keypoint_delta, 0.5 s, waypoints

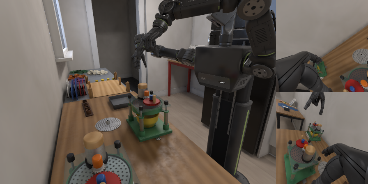R 15 173 921, 20 96 -22, -52 -9 -85, 81, tips 13 -11 103, 20 89 104, 5 90 105, -9 33 56, -18 33 50. L 42 82 682, 0 100 0, 85 0 52, 81, tips 13 11 103, 20 -89 104, 6 -90 105, -8 -33 56, -18 -33 50. Base. Camera 480, -2 34 94, 100 5 0

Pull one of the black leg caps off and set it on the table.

R530482460456503548464518543t500500500i500500500m500500500r500500500l500500500 L500500500500500500500500500t500500500i500500500m500500500r500500500l500500501 B500500500
